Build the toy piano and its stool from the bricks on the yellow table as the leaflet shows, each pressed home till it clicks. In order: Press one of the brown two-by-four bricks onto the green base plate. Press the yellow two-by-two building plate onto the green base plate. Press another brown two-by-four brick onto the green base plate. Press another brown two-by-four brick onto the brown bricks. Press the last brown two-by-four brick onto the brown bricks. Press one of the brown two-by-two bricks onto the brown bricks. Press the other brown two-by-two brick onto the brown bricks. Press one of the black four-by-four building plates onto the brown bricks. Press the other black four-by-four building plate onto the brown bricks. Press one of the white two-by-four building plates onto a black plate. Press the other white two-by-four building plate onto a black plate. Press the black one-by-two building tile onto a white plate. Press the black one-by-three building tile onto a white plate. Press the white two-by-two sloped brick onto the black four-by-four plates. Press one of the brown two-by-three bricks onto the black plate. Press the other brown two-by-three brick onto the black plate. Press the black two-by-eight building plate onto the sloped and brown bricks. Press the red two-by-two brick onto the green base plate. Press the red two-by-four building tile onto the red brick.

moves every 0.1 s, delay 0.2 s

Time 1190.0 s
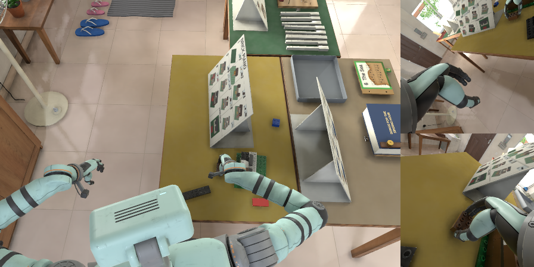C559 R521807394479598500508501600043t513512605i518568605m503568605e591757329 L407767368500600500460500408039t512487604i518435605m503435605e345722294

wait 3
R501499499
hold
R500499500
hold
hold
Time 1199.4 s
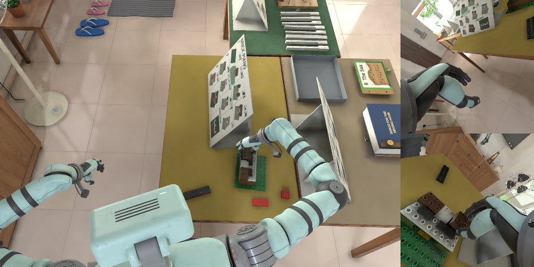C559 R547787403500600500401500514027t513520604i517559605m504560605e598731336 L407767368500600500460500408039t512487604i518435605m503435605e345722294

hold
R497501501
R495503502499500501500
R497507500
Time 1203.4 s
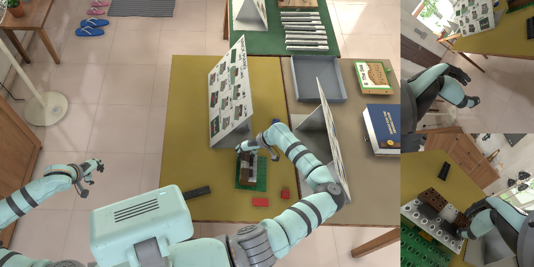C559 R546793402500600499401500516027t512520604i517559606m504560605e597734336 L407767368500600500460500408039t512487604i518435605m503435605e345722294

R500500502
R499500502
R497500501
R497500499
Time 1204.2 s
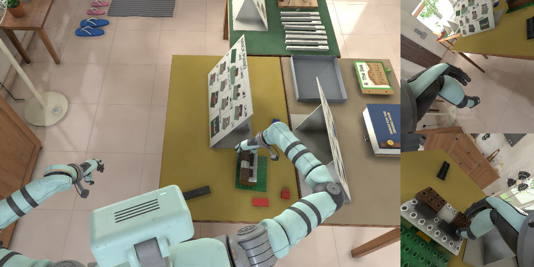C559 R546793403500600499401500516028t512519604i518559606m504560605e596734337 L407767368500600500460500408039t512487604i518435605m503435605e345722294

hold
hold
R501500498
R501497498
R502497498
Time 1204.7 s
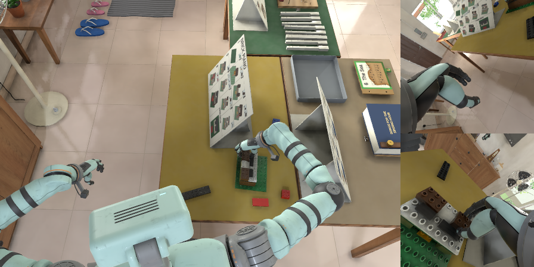C559 R546793403500600499401500516027t512520604i518559606m504560605e597734337 L407767368500600500460500408039t512487604i518435605m503435605e345722294

R503498497
hold
R500499499
R499500499
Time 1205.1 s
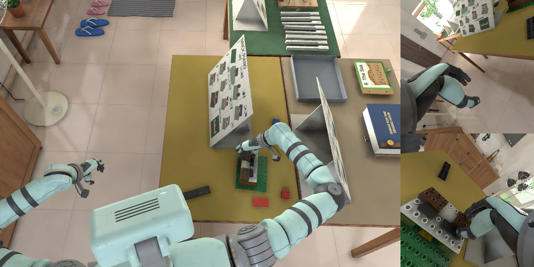C559 R547793402500600499401500516027t513519604i518559606m504560605e597734336 L407767368500600500460500408039t512487604i518435605m503435605e345722294

R500501499
R500502499
R500503499
hold
hold
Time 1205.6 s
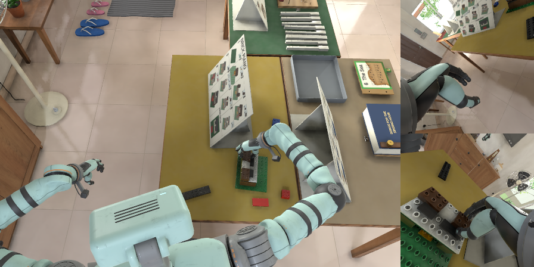C559 R547793402500600499401500516027t513519604i518559606m504560605e597734336 L407767368500600500460500408039t512487604i518435605m503435605e345722294

hold
R500502499t501505499i500496499m500498500
R500500499t499500500i500499500m500499500
Rt500499500i500501500m500501500
R500499499t500498500i500502500m500502500
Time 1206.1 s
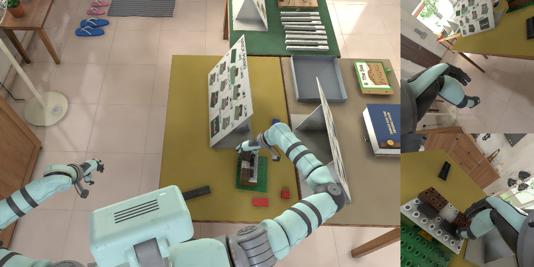C559 R547793402500600499401500516028t513519604i518559606m504560605e597734336 L407767368500600500460500408039t512487604i518435605m503435605e345722294

R501494499t500497500i500502500m500503500
R501489499501499500500t500497500i500503500m500503500
R500488499501498500500i500503500m500502500
R499490500501498500500t500503500i500495499m500497500
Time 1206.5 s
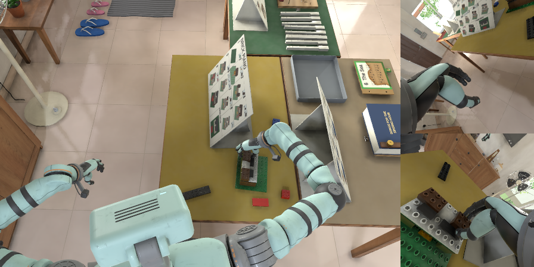C559 R547792402500600499401500515033t513517604i518561606m504562605e597734336 L407767368500600500460500408039t512487604i518435605m503435605e345722294

R499493500t500505500m500495500
R500496500i500494500
Rt500504500i500496500m500495500
Rt500503500i500496500m500495500
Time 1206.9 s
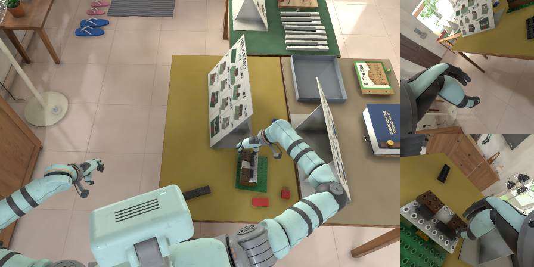C559 R547789402500600500401500513029t513518604i518559605m504561605e598732336 L407767368500600500460500408039t512487604i518435605m503435605e345722294

Rt500503500i500495500m500495500
R499499498t500503500i500495500m500495500
Rt500504500i500495500m500495500
R500500499i500495500m500495500
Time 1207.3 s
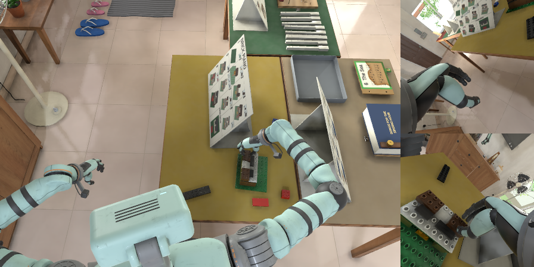C559 R547789403500600500401500513020t513522604i518554605m504555605e598732336 L407767368500600500460500408039t512487604i518435605m503435605e345722294

Rt500504500i500495500m500495500
R500501499t500504500i500495500m500495500
R500501499t500504500i500495500m500495500
R500501499t500504500i500495500m500495500
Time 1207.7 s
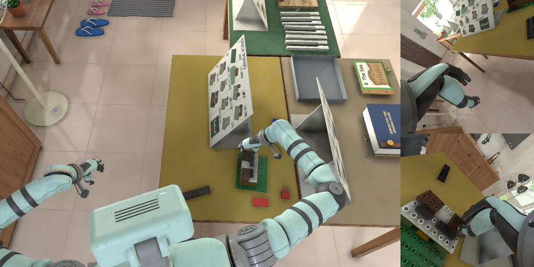C559 R547789403500600500401500513009t513526604i518547605m504549605e598732336 L407767368500600500460500408039t512487604i518435605m503435605e345722294

R500501499t499504500m500495500
Rt499504500
Rt500504500
R500501499t500505500
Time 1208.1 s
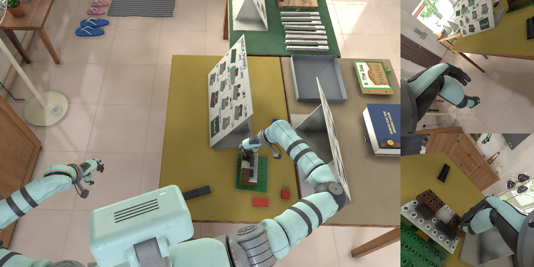C559 R547790403500600500401500513000t513531604i518543606m504543606e597733336 L407767368500600500460500408039t512487604i518435605m503435605e345722294

Rt500505500
Rt500504499i500497499m500499499
R499502499t500508497i500495498m500498499
Rt500509497i499494498m500498499
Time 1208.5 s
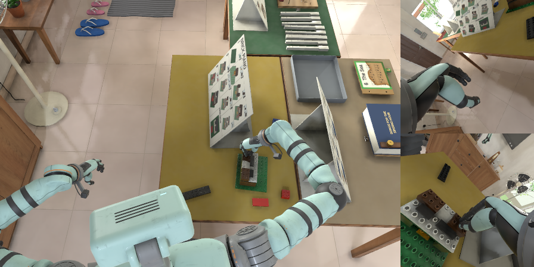C559 R547790403500600500401500513000t513532605i518542606m504542605e597732336 L407767368500600500460500408039t512487604i518435605m503435605e345722294

Rt501512495i499493497m500497498
Rm500498499
Rm500498499
R499500499
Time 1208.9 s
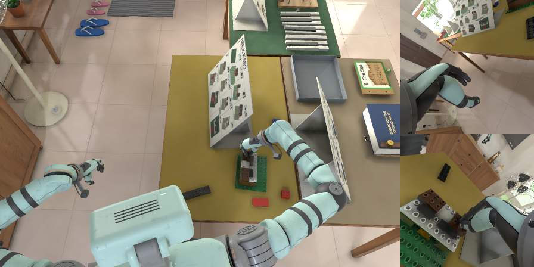C559 R547790403500600500401500513000t512534604i518541605m504540604e597733336 L407767368500600500460500408039t512487604i518435605m503435605e345722294

R499499499i499494497
Rt501506498i500496499m500499500
Rt500502499i500499499m501500500
hold
hold
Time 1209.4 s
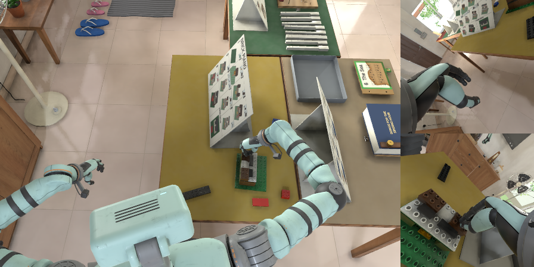C559 R547790403500600500401500513000t512535604i518541605m503540604e597733336 L407767368500600500460500408039t512487604i518435605m503435605e345722294

Ri500498500
Rm499500500
Rt501506498i499495498m499498499
Rt501510497i499493497m500497499
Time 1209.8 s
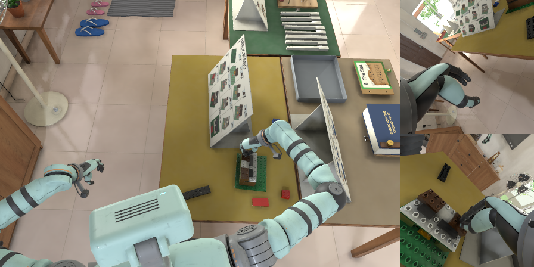C559 R547790403500600500401500513000t512534604i518542605m504541605e597733336 L407767368500600500460500408039t512487604i518435605m503435605e345722294

R500500499
Rt500502499i500499500m501500500
Rt500503498i499498499m500500499
hold
Rt501507498i499495498m500498499
Rt501509497i499494498m500497499
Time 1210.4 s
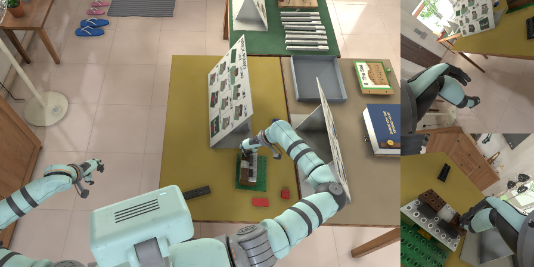C559 R547790403500600500401500513000t512535603i519542605m504541605e597733336 L407767368500600500460500408039t512487604i518435605m503435605e345722294

hold
Rt501511495i499492496m500496498
R498500499t500504498i500497498m500499499
R497499499t500500499i500500499m499500500
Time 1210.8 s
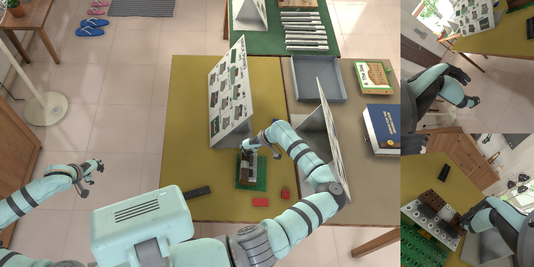C559 R547790403500600500401500513000t512536603i518541605m504540605e597733336 L407767368500600500460500408039t512487604i518435605m503435605e345722294

R498499498i500501500
R500499497
R502499497t501506498i499495499m501498499
R503499498t502519492i498486494m501494497
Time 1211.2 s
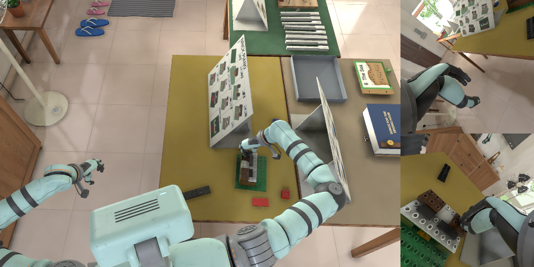C559 R546790402500600500401500513000t512535603i519542605m503541605e597733336 L407767368500600500460500408039t512487604i518435605m503435605e345722294

R503499500t501513495i499490496m501496498
R502499501t502511496i499488495m501494498
R501499502t503514494i499486493m501492497
R499498502t502511496i498490495m500493497
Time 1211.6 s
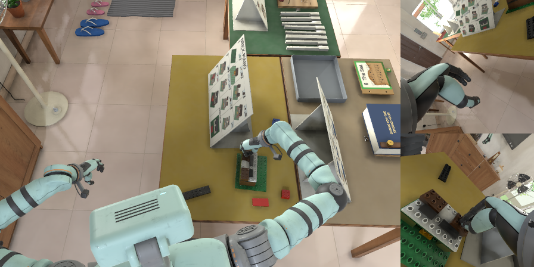C559 R547790402500600500401500513000t511538602i516541605m503541605e598733335 L407767368500600500460500408039t512487604i518435605m503435605e345722294

R498499501t503514494i500489495m500495496
R497499500t503512495i499490495m500494496
R497499498t504514495m501495497
R498499497t505517493i500487494m501494496
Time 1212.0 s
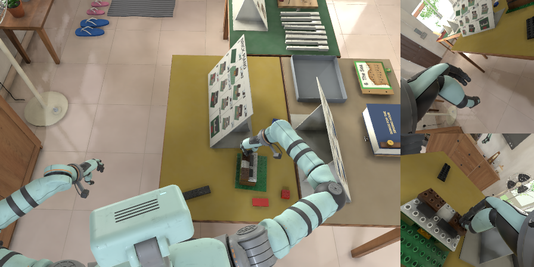C559 R547790403500600500401500513000t510538602i517539604m503540605e597733336 L407767368500600500460500408039t512487604i518435605m503435605e345722294

R501498497t506520490i500485492m501493495
R502499498t505516492i500488494m501493496
R501503499t505519490i499486493m501492495
R500507499t506521488i498486492m502491495
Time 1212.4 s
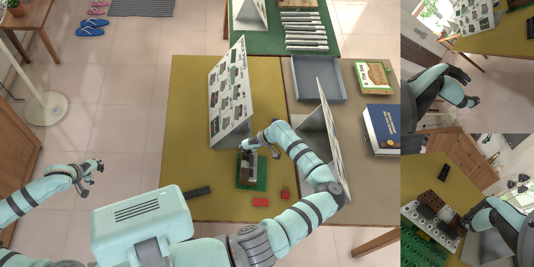C559 R547790403500600500401500513000t510540602i517539604m503542605e597733336 L407767368500600500460500408039t512487604i518435605m503435605e345722294

R500508499t506524486i498483490m501489494
R501510498t505520490i498484491m501490496
R502511498t504515493i498488494m500492497
R502509498t503510496i498491496m500493498
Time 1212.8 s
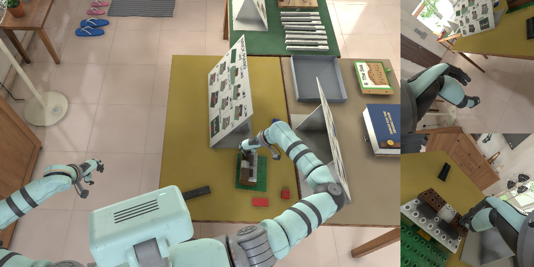C559 R547791403500600501401500513000t511541602i518537604m504541604e597734336 L407767368500600500460500408039t512487604i518435605m503435605e345722294

Rt503505498i499494497m501496499
Rt503500500i499498499m502498500
Rm501498500
Rt502501500
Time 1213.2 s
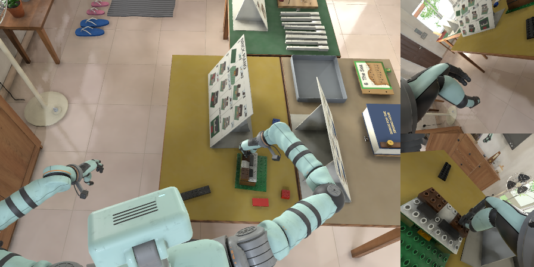C559 R546792403500600501401500513000t511540602i518537604m503539604e597735336 L407767368501600500460500408039t512487604i518435605m503435605e345722295

hold
R503506499
R503503499
R502500499
R502497499
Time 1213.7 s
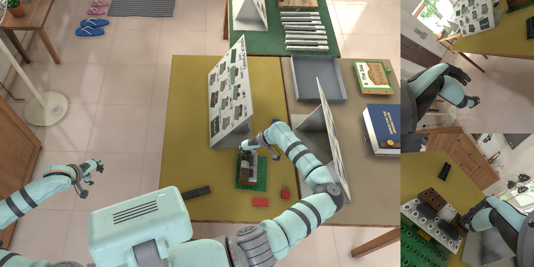C559 R546792403500600501401500513000t511540602i517538604m503540604e597734336 L407768368500600500460500408039t512487604i518435605m503435605e345722295

R502494499t502498501i500501500m500501500
R501491498t502492501i500508501m500507500
R500489498t502488502i500513501m500512501
R499489498t502487502i500514502m500509500
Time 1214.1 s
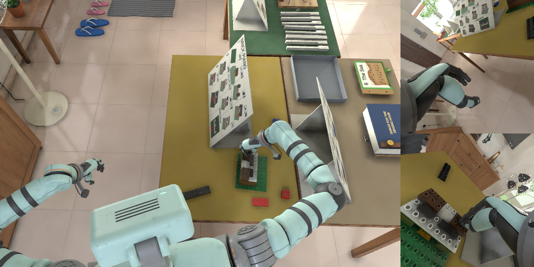C559 R547790403500600500401500513000t510539603i518539604m503542606e597733336 L407767368500600500460500408039t512487604i518435605m503435605e345722294

R500493499i500509501
hold
hold
hold
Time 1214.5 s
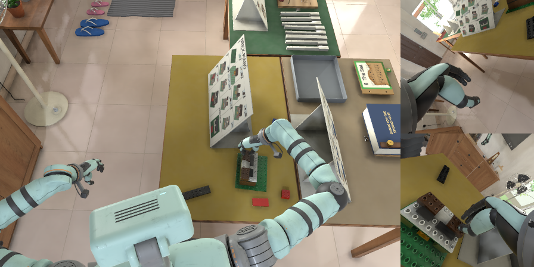C559 R547787402500600500401500513012t512527604i518552606m503552606e598731336 L407767368500600500460500408039t512487604i518435605m503435605e345722294

hold
Rt500496501i500506501m500498498
Rt500485502i499518502m501489488
Rt500473501i497529500m502483471
Rt501469499i496530498m502488464
Rt500476497i496521496
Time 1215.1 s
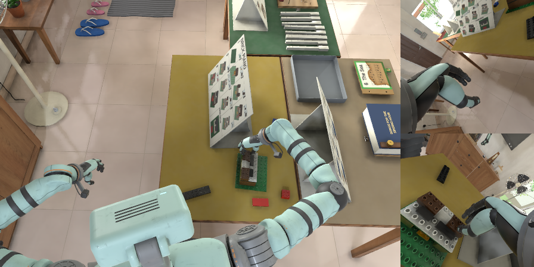C559 R547787403500600500401500513015t512525605i518555606m503550604e598731336 L407767368500600500460500408039t512487604i518435605m503435605e345722294

Rt500486497m500500486
hold
Rm500501496
hold
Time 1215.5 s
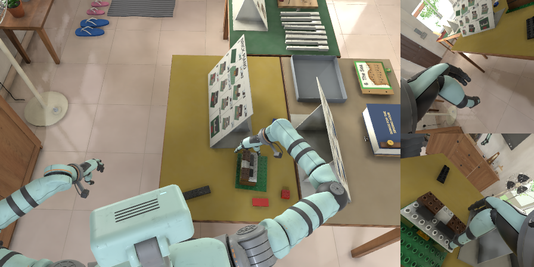C559 R547787403500600500401500513056t513493604i514587604m505536567e598731336 L407767368500600500460500408039t512487604i518435605m503435605e345722294

hold
hold
R492495496500503500500t500505501i500491500
R482492492499508500500t501509500i500483491
R471491488498515499500t500511496i500483488
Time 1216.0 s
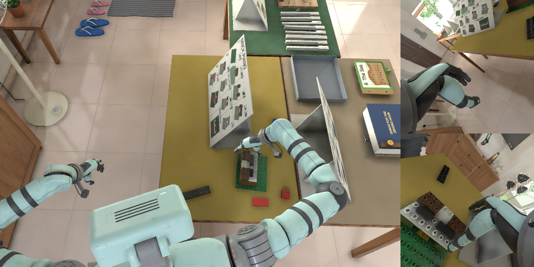C559 R547787403500600500401500513061t512489603i513589603m505537563e598731336 L407767368500600500460500408039t512487604i518435605m503435605e345722294

R461492484498521499500t500513489i500488488
R453496481498526499500t500512487i500497494
R449501478498529500500t500509491i500500499
R449507475498529501500t500505500i501494499m500500499
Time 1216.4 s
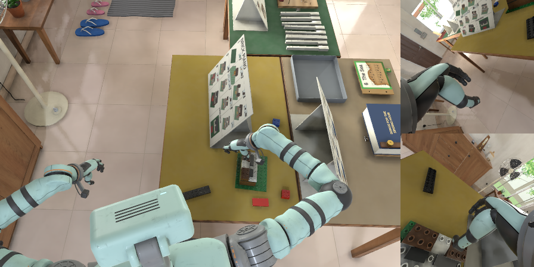C559 R532785397502600497408503540036t513505598i513569592m505537563e599727335 L407767368500600500460500408039t512487604i518435605m503435605e345722294

R450513472498529501500t499499500i500498500m500499500
R454517470498529501500t500501499i500497499
R459519468498528502500t500510496i501493498m500500498
R465519467499525502500t500501497i500501500m500501500
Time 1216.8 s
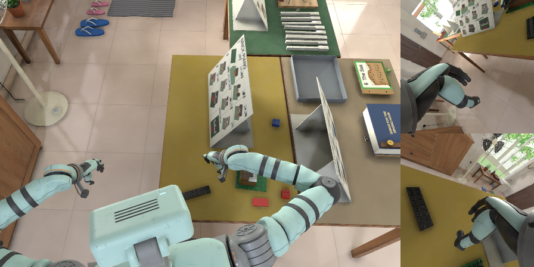C559 R513789387500600493430505571028t513510594i513565591m505537562e594733340 L407767368500600500460500408039t512487604i518435605m503435605e345722294

R471517468499521501500t500502499i500498500
R481513474499516501500t500497500i499505501m500500501
R489510482500510501500
R495507491500505500500
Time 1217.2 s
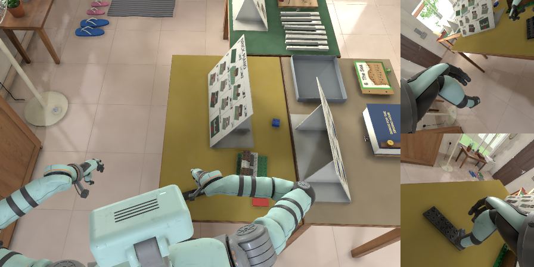C559 R496798371495599491464506593024t513514591i514564591m505537562e582752344 L407767368500600500460500408039t512487604i518435605m503435605e345722294

R499504497t500499500
R501502499
hold
hold
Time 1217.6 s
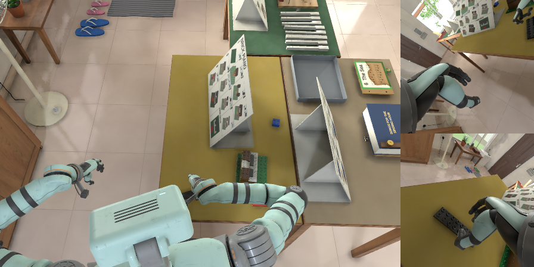C559 R493801368494599492471506595027t513513591i513567591m505537562e578759343 L407767368500600500460500408039t512487604i518435605m503435605e345722294

hold
R503504500500499501500
R505510501
R504517500
R502522500
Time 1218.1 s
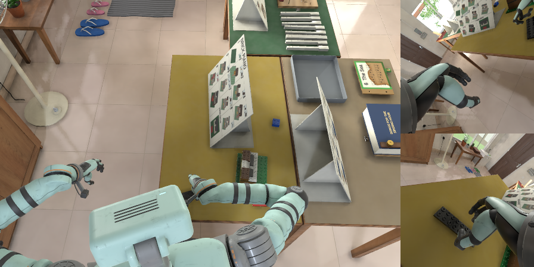C559 R494802368493599492470506595027t513512591i513567591m505537562e579759342 L407767368500600500460500408039t512487604i518435605m503435605e345722294

R500518500
R500511499
R500506499
R501503499
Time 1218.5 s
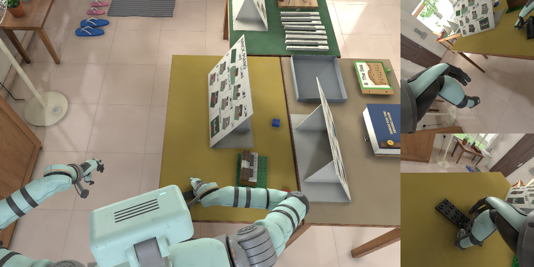C559 R495811368493599491470506595027t513512591i513567591m505537562e579762339 L407767368500600500460500408039t512487604i518435605m503435605e345722294

hold
hold
Rt500503500i500498502
Rt501505500i501496502
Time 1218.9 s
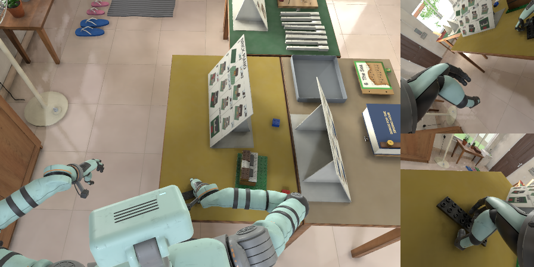C559 R495813369493599492470506595027t513512591i513566590m505537562e579763338 L407767368500600500460500408039t512487604i518435605m503435605e345722294

hold
Ri500495501
Ri500495501
R500501498
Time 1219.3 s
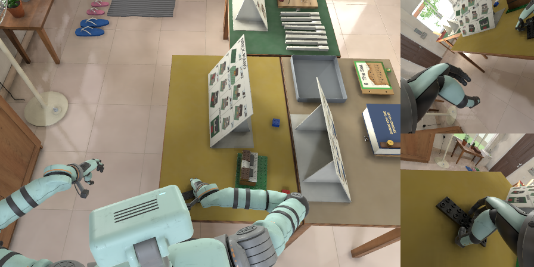C559 R495813369493599492470505595021t514516591i514564591m505537562e579763338 L407767368500600500460500408039t512487604i518435605m503435605e345722294

Rt499496500i500495501
Ri500496501
Ri500495501
Ri501496501
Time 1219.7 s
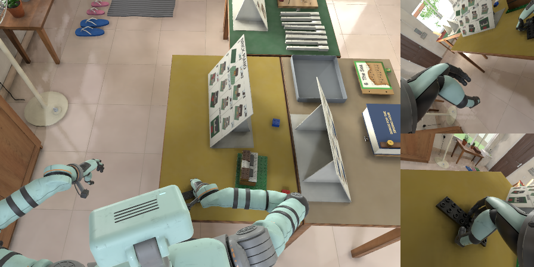C559 R495813369493599492470505595020t513516591i514559591m505537562e579763338 L407767368500600500460500408039t512487604i518435605m503435605e345722294

Ri500496501
Rt500501499i500500501
Rt501503499i500499499m500500499
Rm500500497
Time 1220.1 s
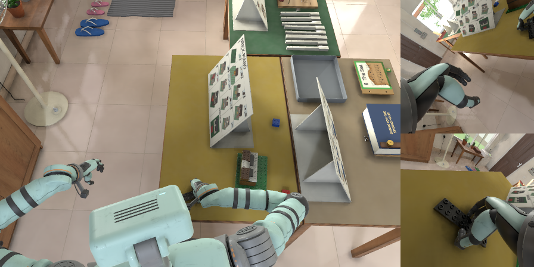C559 R495813369493599492470506595020t513513591i515555591m505537562e579763338 L407767368500600500460500408039t512487604i518435605m503435605e345722294

Rt500503500
Rm500500497
hold
Ri500498500m500500498
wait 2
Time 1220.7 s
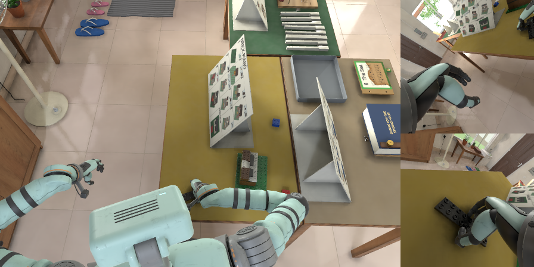C559 R495813368493599492470506595018t513516591i514556591m505537558e579763338 L407767368500600500460500408039t512487604i518435605m503435605e345722294

R501499499
R501497499
R500495499
R500492499
R501485499t500500499
R501479501500499500500
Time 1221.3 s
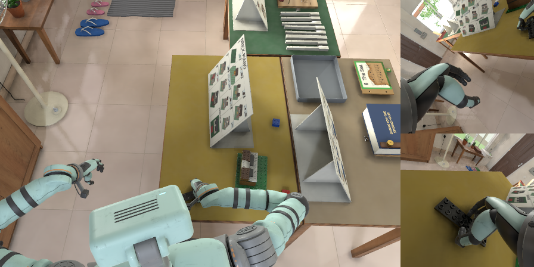C559 R495812368493599492470506595018t513516591i514556591m505537557e579763339 L407767368500600500460500408039t512487604i518435605m503435605e345722294

R504478510500495500500
R508479520499491501500t500502500i501497500
R515476531498485501500
R522471539498480501500
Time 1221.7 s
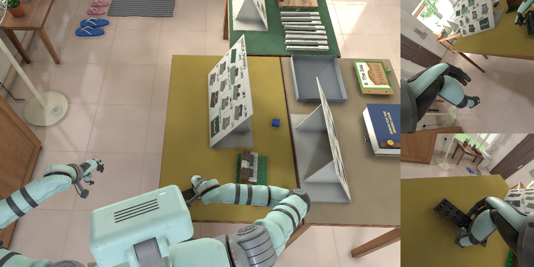C559 R495805370493599491467506594018t513515590i514556591m505537557e581758341 L407767368500600500460500408039t512487604i518435605m503435605e345722294

R528468540497476502500
R534467537497474502500
R542467531497472502500
R548469523496471502500
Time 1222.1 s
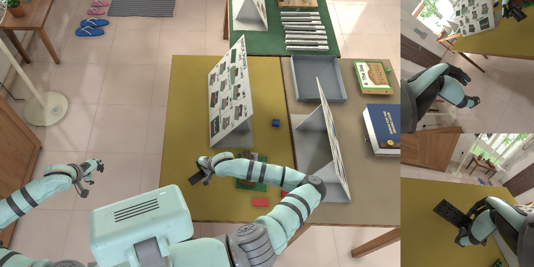C559 R504793386495599486441509580017t514516591i515555592m505537557e589739345 L407767368500600500460500408039t512487604i518435605m503435605e345722294

R552475512496471502500
R554484502496472501500
R549502495497476500500
R540518491497481500500
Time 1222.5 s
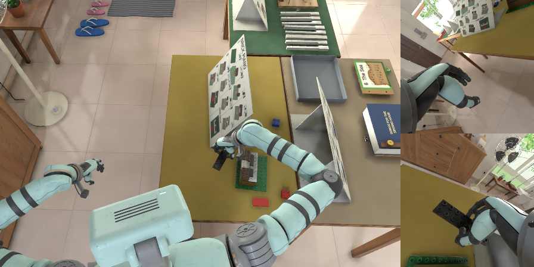C559 R525780397500598480412510547017t514516591i515555592m505537557e594725342 L407767368500600500460500408039t512487604i518435605m503435605e345722294

R528521490497487499500
R517517492498492499500
R509512495499496499500
R503509497
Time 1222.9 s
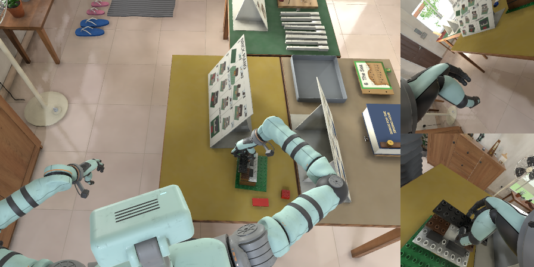C559 R543785394506597478402510519017t514516591i515555592m505537557e597726339 L407767368500600500460500408039t512487604i518435605m503435605e345722294

R500506498
R500504499
hold
hold
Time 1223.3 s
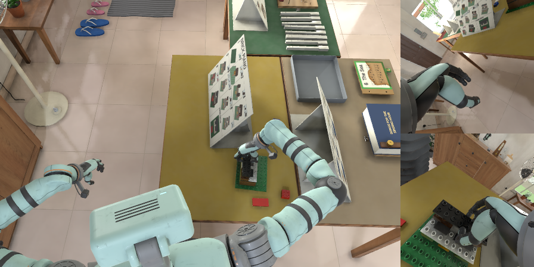C559 R545790393507597477402511516017t514516591i515555592m505537557e596729339 L407767368500600500460500408039t512487604i518435605m503435605e345722294

hold
hold
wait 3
R499500499502501497500
R498502500504502494500
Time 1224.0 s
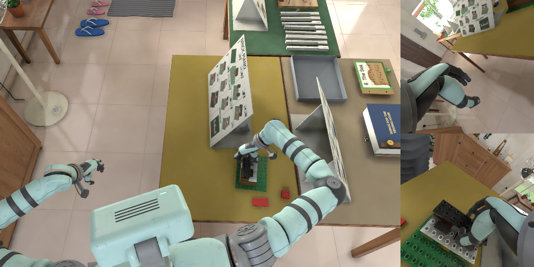C559 R545791393507597477402511516017t514516591i515556592m505537557e596729339 L407767368500600500460500408039t512487604i518435605m503435605e345722294

R499503500
R500503499
R500503499
R500503499
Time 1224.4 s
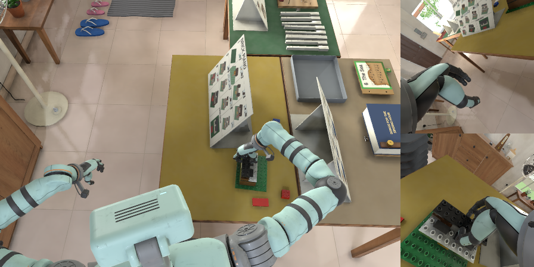C559 R545792394512597480403516518017t514516591i515556592m505537557e596729339 L407767368500600500460500408039t512487604i518435605m503435605e345722294

R500502499
R500501499
R500501499
R500501499
